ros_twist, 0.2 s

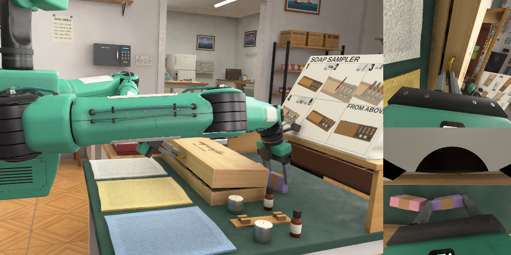R 805 -85 47, 30 5 -95, 17 -99 0, 75. L 515 115 87, 86 -1 -52, 52 0 86, 9. Base. Camera 153 -957 379, 36 92 -17, 93 -36 5

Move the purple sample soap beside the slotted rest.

right_twist: {linear: {x: -0.011, y: -0.011, z: 0.035}, angular: {x: 0.00, y: 0.00, z: 0.00}}
right_gripper: {position: 0.069}
left_twist: {linear: {x: 0.000, y: 0.000, z: 0.000}, angular: {x: 0.00, y: 0.00, z: 0.00}}
left_gripper: {position: 0.006}
cmd_vel: {linear: {x: 0.000, y: 0.000}, angular: {z: 0.00}}
